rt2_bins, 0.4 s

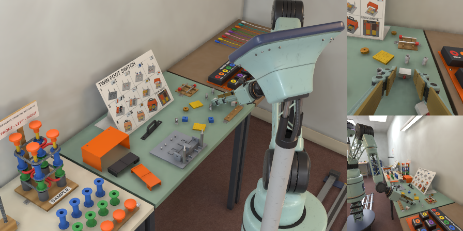R 659 -670 32, 82 -4 -57, -5 -100 0, 50. Base. Camera -325 1177 1443, 46 -66 -59, -82 -57 1

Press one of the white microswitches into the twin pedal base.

0 128 128 126 128 128 126 182 128 128 128
